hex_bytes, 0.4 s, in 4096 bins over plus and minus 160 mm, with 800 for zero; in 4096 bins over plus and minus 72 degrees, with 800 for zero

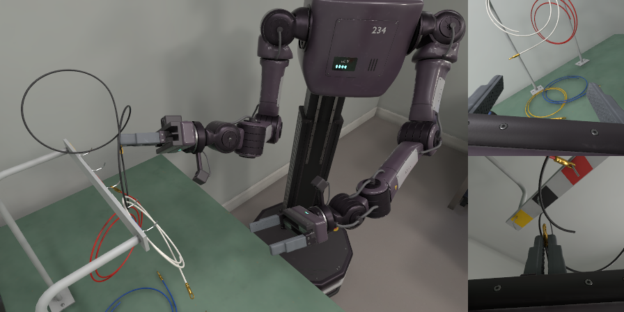R -199 338 480, -87 -24 -44, 48 -64 -60, 5. L 76 542 418, -94 4 -34, -28 48 83, 110. Camera 741, 1 61 79, 100 -2 0

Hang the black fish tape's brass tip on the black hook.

7E77E97CA7588C054FFFF800800800800800800000
